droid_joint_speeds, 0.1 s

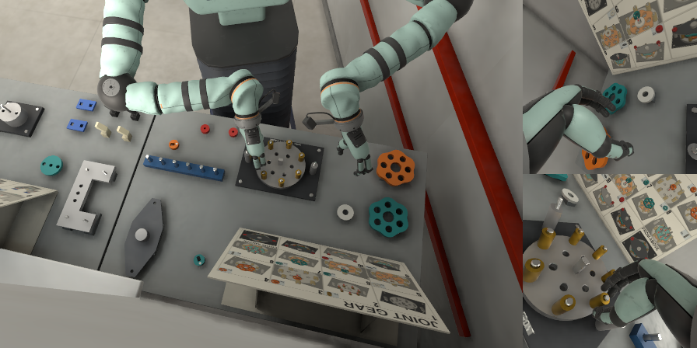R joints 68 31 -72 109 65 -107 123, 461 -11 46, -1 2 -100, 100 0 -1, 24, tips 12 21 104, 20 58 106, 6 58 106. L joints 84 59 -82 108 83 -101 134, 539 204 120, 0 0 -100, -87 -50 0, 51, tips 13 -7 105, 20 -71 106, 5 -71 105. Torso joints 270. Base. Camera 851 -31 924, -36 2 -93, 14 99 -3

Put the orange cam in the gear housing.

[0.10, 0.04, 0.08, 0.10, 0.24, -0.20, 0.13, 0.63, -0.001, -0.035, 0.000, 0.000, 0.030, 0.000, 0.000, 0.030, 0.000, 0.00, 0.00, 0.00, 0.00, 0.00, 0.00, 0.00, 0.37, 0.000, 0.000, 0.000, 0.000, 0.000, 0.000, 0.000, 0.000, 0.000, 0.000, 0.000, 0.000, 0.00]
